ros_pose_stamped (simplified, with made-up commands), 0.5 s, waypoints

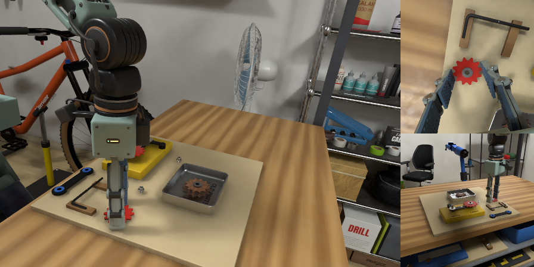R 584 -62 34, 0 0 -100, -46 89 -1, 51. Base. Camera 825 -412 372, -26 88 -41, 94 33 10
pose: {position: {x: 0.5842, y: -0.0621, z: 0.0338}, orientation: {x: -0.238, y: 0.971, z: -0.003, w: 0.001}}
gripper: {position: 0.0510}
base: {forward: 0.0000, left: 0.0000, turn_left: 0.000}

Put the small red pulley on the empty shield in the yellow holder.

pose: {position: {x: 0.5786, y: -0.0454, z: 0.0631}, orientation: {x: -0.239, y: 0.971, z: -0.003, w: 0.001}}
gripper: {position: 0.0368}
base: {forward: -0.0001, left: 0.0000, turn_left: 0.000}
